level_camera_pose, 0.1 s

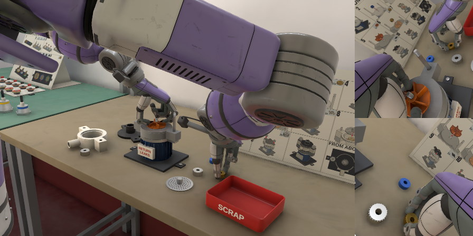R 122 401 722, 0 100 0, 43 0 90, 15, tips 16 31 124, 24 60 126, 6 62 125, -10 43 56. L -52 318 827, 0 100 0, -98 0 -20, 21, tips 17 -22 106, 17 -71 107, 6 -44 75, -10 -40 66. Base. Camera 416, 1 33 94, 100 -3 0
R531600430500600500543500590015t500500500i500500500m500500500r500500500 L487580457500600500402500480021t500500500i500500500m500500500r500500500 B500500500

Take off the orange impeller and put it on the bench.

R531600430500600500543500590002 L487580457500600500402500480014t500496500i500504500m501500500
